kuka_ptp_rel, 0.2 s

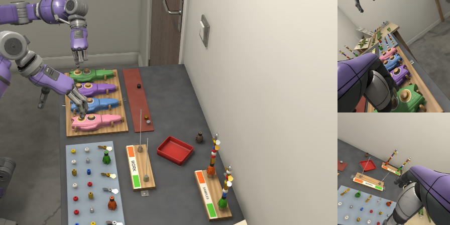R joints 129 59 -61 107 -103 98 -137, 521 -255 302, 0 0 -100, 100 0 0, 96, tips 15 -12 123, 21 106 124, 4 106 125, -13 107 122. L joints 47 64 -5 110 106 -79 -50, 431 263 83, 6 -15 -99, -26 95 -16, 0, tips 21 -44 80, 17 -48 124, 6 -43 75, -10 -40 66. Torso joints 379. Base. Camera 828 -1165 1088, -2 76 -65, 100 7 6

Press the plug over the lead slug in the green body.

L: PTP_REL {A1 1.33, A2 -0.59, A3 -0.98, A4 -1.04, A5 -0.37, A6 -0.48, A7 -0.28}
